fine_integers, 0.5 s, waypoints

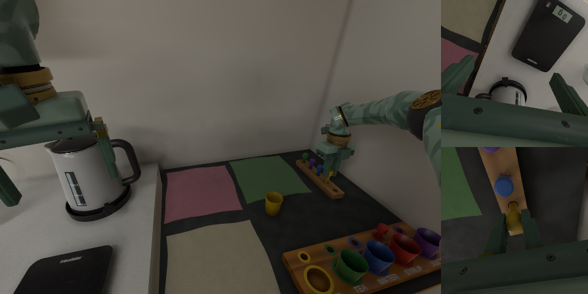R 449 -642 945, -10 1 -100, -25 -97 1, 21. L 453 57 1183, 0 0 -100, 0 100 0, 110. Base. Head -28 30. Camera 160 -43 1363, 76 -41 -50, -47 -88 0
44892,-64153,94540,31096,-4030,-1549,2065,45316,5727,118297,-34,31415,-3,11000,0,0,0,-4885,5235

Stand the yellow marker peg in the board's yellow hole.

43005,-59919,98042,31171,-4027,-1484,1516,45301,5754,118303,-34,31411,-9,11000,-4,-2,-3,-4894,5235
